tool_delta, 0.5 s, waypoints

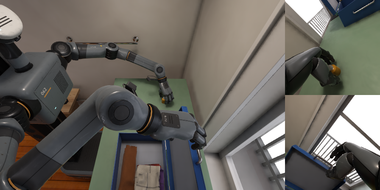R 100 369 166, 26 97 0, 96 -26 -3, 40, tips 17 19 123, 26 75 125, 6 75 124, -15 75 121. L 139 787 637, 1 100 0, -51 1 86, 52, tips 17 -13 124, 27 -81 125, 6 -81 125, -16 -82 121. Base. Camera 825, -2 76 65, 100 2 0

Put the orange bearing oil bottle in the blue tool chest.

R500500500500500501501t500500500i500500500m500500500r500500500 L500500500500500500490t500495500i500505500m500505500r500505500 B500500500
